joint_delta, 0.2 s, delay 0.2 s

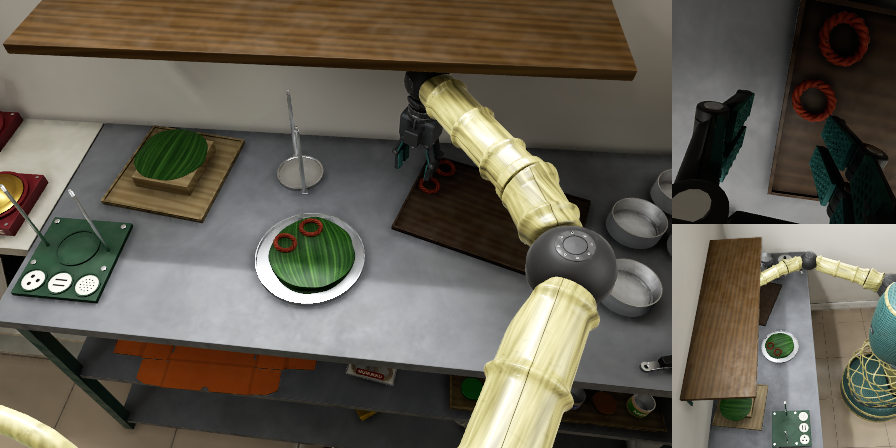R joints 97 28 78 58 -80 -86 55, 982 -237 88, 0 1 -100, -44 -90 -1, 62. Torso joints 521. Base. Camera 106 -189 958, 61 10 -78, 12 -99 -4

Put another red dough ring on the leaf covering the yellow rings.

R469461506339492503319500 B500500500
